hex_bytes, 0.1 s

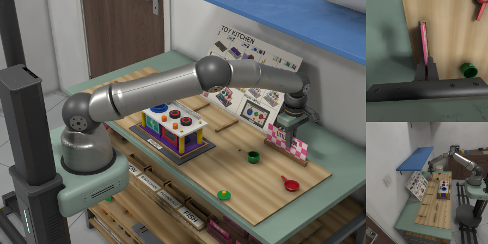R 357 1028 1442, -1 100 0, -77 -1 -64, 3. Base. Camera 1094, 0 55 84, 100 0 0

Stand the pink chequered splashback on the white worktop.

800800800800800800FFF800800800
